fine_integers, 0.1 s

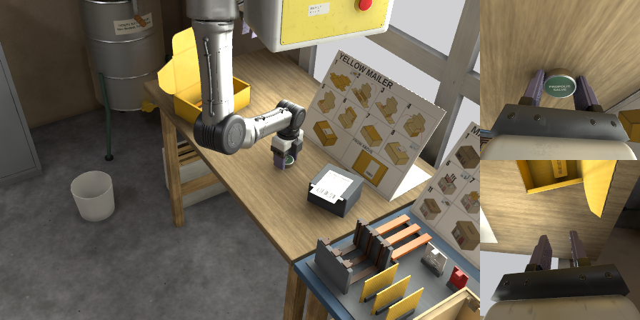R 558 -62 231, -6 12 -99, 90 44 0, 33. L 103 -9 15, 0 0 -100, 44 -90 0, 52. Base. Camera -988 567 1059, 71 -27 -65, -35 -93 1
55784,-6194,23079,-15985,-25662,-1050,3338,10335,-873,1474,-30571,-7145,-15,5187,0,0,0

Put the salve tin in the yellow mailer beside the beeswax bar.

55784,-6197,23078,-15986,-25661,-1049,3338,10338,-866,1473,-30585,-7144,-26,3970,2,9,0
